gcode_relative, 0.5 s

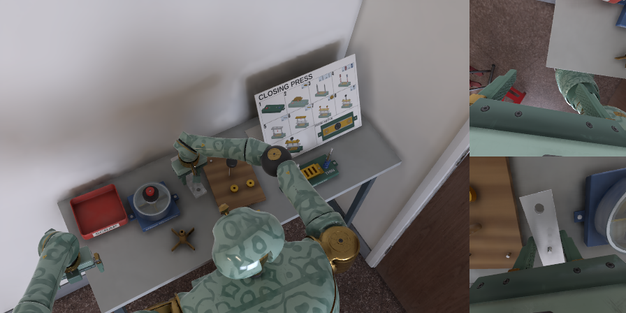R 593 -24 61, 1 0 -100, -14 99 0, 43. L 335 400 231, 0 0 -100, 0 -100 0, 110. Base. Camera -220 235 1559, 47 -25 -85, -42 -91 3

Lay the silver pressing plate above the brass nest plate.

T1 G91 G1 X-25.4 Y-60.5 Z105.1 A0.1 B0.2 C20.6 S33.3
